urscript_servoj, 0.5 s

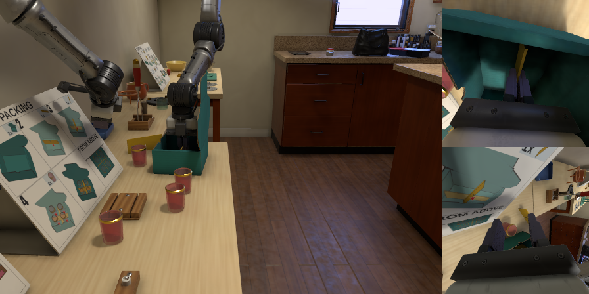R joints -16 63 -62 107 76 -52 -16, -19 -301 982, -59 41 -69, -40 60 69, 45. L joints 1 -5 -76 63 -1 -67 10, 122 -107 850, 0 -1 -100, 91 41 0, 3. Torso joints 690. Base. Camera 753 -1000 1256, -45 82 -35, 87 49 1
servoj([-0.2786, 1.1068, -1.0845, 1.8665, 1.3286, -0.9093, -0.2840]) # right
rq_move(133) # right
servoj([0.0106, -0.0796, -1.3212, 1.0950, -0.0111, -1.1663, 0.1744]) # left
rq_move(248) # left
set_torso([0.690])
set_base([0.000, 0.000, 0.0000])

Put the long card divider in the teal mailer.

servoj([0.0120, -0.0872, -1.3202, 1.0680, -0.0110, -1.1506, 0.1736]) # left
rq_move(213) # left
